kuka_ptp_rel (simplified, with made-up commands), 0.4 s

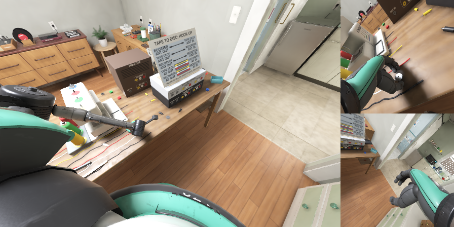R joints 93 113 -47 128 103 -81 20, 314 -398 544, 14 0 -99, 99 0 14, 44, tips 16 17 125, 24 76 125, 6 76 125, -10 40 66, -21 39 59. L joints 62 62 -111 108 23 -77 136, 365 344 15, 0 1 -100, -49 -87 -1, 35, tips 15 -23 124, 24 -75 125, 6 -73 125, -10 -40 65, -21 -39 59. Torso joints 330. Base. Head 20 48. Camera 94 27 642, 59 23 -77, 34 -94 -2

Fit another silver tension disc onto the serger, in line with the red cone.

R: GRIP(44.0)
L: PTP_REL {A1 -0.09, A2 -0.12, A3 -0.01, A4 -0.18, A5 -0.04, A6 0.09, A7 0.06}
L: GRIP(30.8)
L: SET_thumb({thumb_x -0.2, thumb_y -1.9, thumb_z 0.2})
L: SET_index({index_x 0.1, index_y 4.1, index_z 0.3})
L: SET_middle({middle_x 0.0, middle_y 3.7, middle_z 0.7})
